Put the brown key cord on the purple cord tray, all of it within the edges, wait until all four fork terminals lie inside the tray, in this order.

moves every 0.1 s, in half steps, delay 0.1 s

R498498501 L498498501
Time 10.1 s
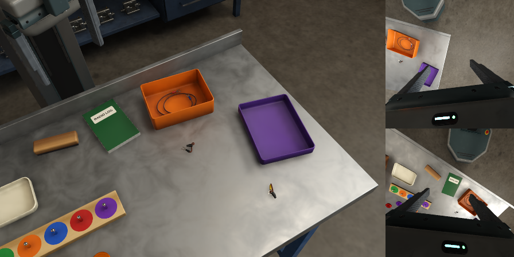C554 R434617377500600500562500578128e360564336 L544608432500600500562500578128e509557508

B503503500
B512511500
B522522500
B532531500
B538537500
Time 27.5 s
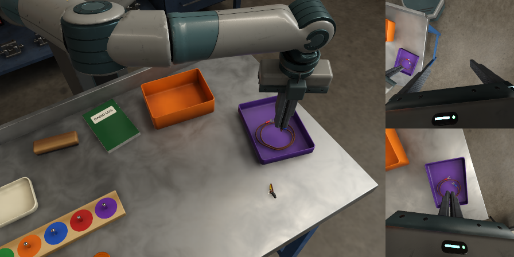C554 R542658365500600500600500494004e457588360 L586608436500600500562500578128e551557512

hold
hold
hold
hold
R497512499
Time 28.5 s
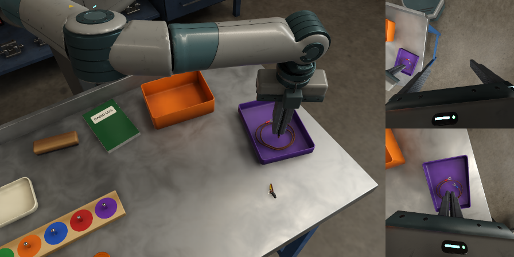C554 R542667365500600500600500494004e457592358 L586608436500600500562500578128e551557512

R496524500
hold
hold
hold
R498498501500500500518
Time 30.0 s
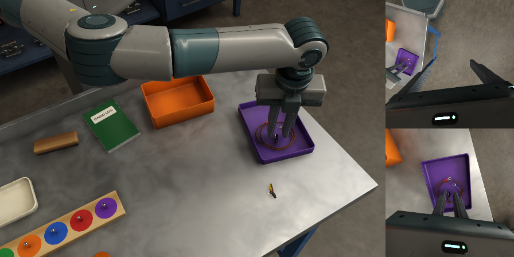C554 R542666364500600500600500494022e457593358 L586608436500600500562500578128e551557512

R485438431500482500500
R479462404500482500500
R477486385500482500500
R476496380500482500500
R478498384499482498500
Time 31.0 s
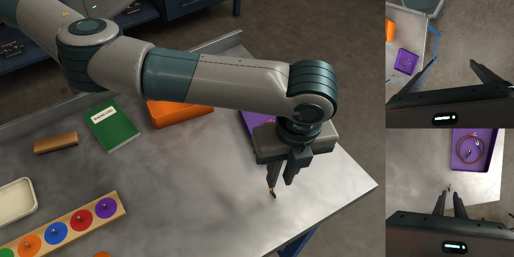C554 R535657327501600501599499517022e454593356 L586608436500600500562500578128e551557512

hold
hold
hold
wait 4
R495516510500500500522
R494536516
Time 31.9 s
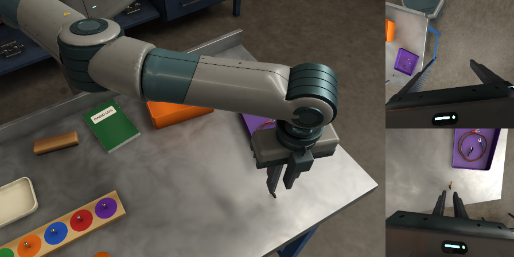C554 R535657326501600500598499517022e454593356 L586608436500600500562500578128e551557512

R493558519
R492566517e496528490
R492564514
R494550509
R496530505
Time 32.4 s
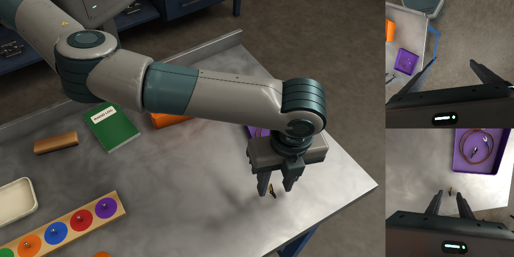C554 R534668329500600500598500517044e452597353 L586608436500600500562500578128e551557512

R497514502
hold
hold
R497500502500500500460
R497500502500500500460
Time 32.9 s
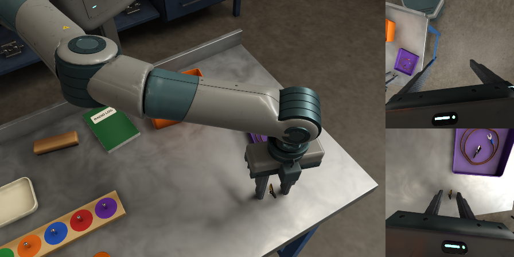C554 R534672329500600500598500517036e451599353 L586608436500600500562500578128e551557512

R498500501500500500464
hold
hold
hold
R498484504
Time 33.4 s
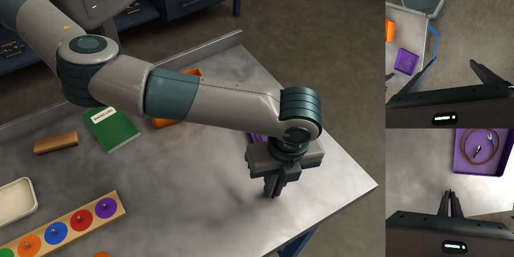C554 R534672329500600500598500517007e452599353 L586608436500600500562500578128e551557512

R497464507
R496434517
R495418534
R494430565
R494456596
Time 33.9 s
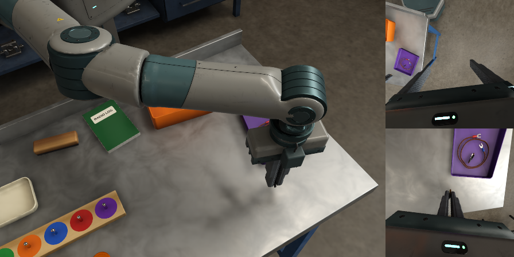C554 R534662333501600499599500517007e451594353 L586608436500600500562500578128e551557512

R493482616
R494492622
R494498625
R495500626
R494500622
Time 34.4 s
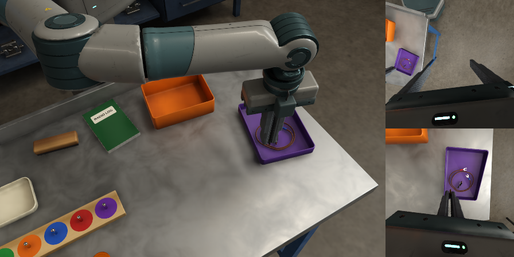C554 R534658357500600499599500517007e448588352 L586608436500600500562500578128e551557512

R493500613
R495500589e519490519
R496500564
R496498535
R496498517
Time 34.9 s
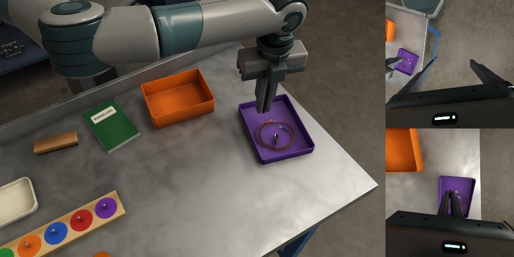C554 R533659378500600499598500517007e451584356 L586608436500600500562500578128e551557512

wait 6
R497498499
hold
hold
R499512498
R499526498
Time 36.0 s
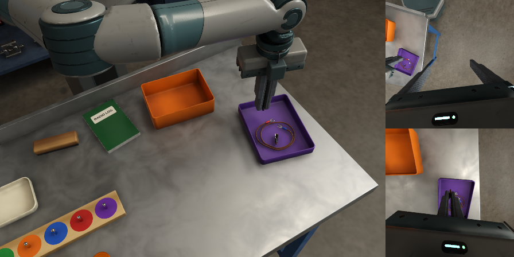C554 R533659378500600500598500517007e451585356 L586608436500600500562500578128e551557512

R499542498
R498548501
R498546501
R498538501
R497524499
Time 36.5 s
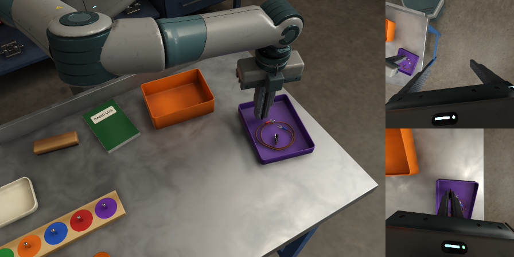C554 R534668378500600500598500517007e452590355 L586608436500600500562500578128e551557512

hold
hold
hold
R498498501500500500515
hold
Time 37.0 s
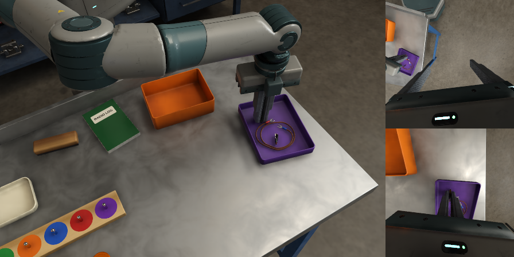C554 R534670378500600500598500517022e452591355 L586608436500600500562500578128e551557512

hold
hold
hold
hold
R496480500
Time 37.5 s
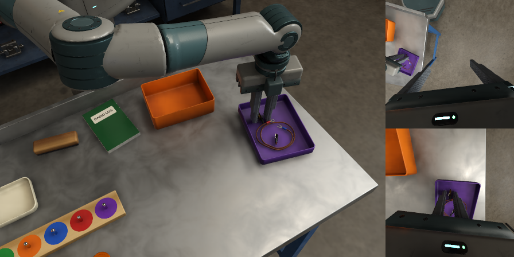C554 R534670378500600500598500517022e452591355 L586608436500600500562500578128e551557512

R496458500
R497426499
R498404501
R498390501
R497388502e497444518
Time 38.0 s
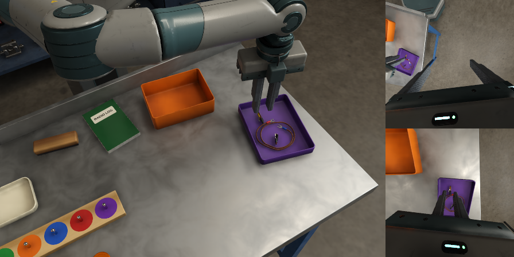C554 R534655378500600500599500517022e451583356 L586608436500600500562500578128e551557512

R497406502
R497430499
R496460500
hold
hold
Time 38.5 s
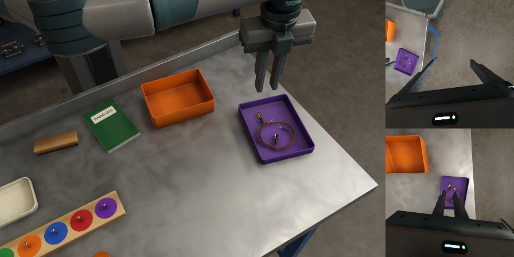C554 R533641378500600500599500517022e450576358 L586608436500600500562500578128e551557512

hold
hold
hold
hold
hold
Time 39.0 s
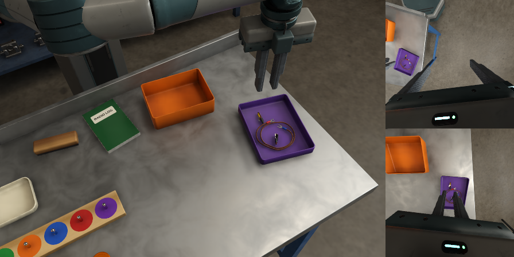C554 R533641378500600500598500517022e450576358 L586608436500600500562500578128e551557512

hold
hold
hold
hold
hold
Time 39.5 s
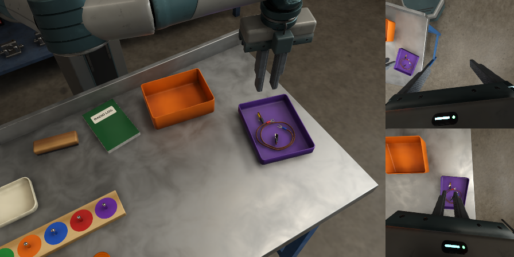C554 R533641378500600500598500517022e450576358 L586608436500600500562500578128e551557512

hold
hold
hold
hold
hold
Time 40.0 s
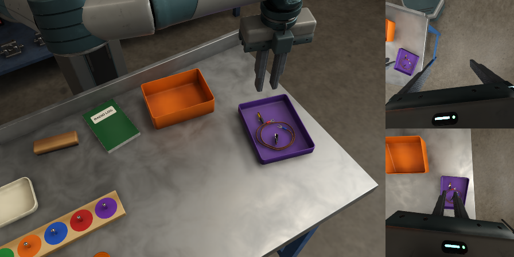C554 R533641378500600500598500517022e450576358 L586608436500600500562500578128e551557512

done
